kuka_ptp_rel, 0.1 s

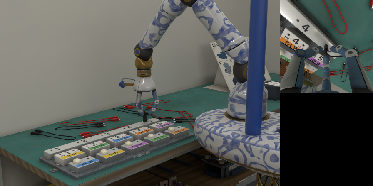R joints -37 31 -24 113 19 40 77, 465 125 84, 0 0 -100, 24 -97 0, 26, tips 0 -21 146, 18 11 147, -18 10 146. Torso joints 491. Base. Camera -785 1352 599, 70 -67 -24, -70 -72 -2

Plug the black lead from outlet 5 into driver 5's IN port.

PTP_REL {A1 -0.28, A2 -0.62, A3 -0.33, A4 -0.07, A5 -0.38, A6 0.66, A7 0.30}
GRIP(27.2)
